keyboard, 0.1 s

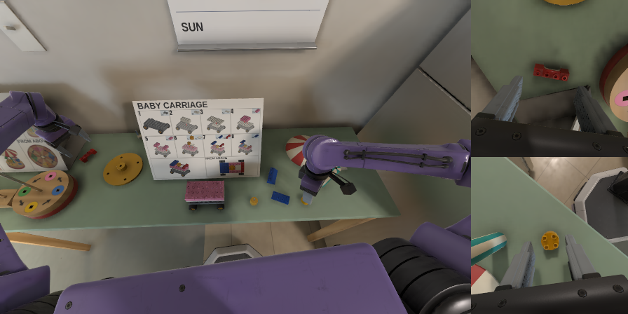R 257 551 216, 19 97 -16, -63 0 -77, 45. L -629 540 412, -11 99 5, -42 0 -91, 76. Base. Camera 617, 0 83 55, 100 0 0

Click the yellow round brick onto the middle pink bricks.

R> f9
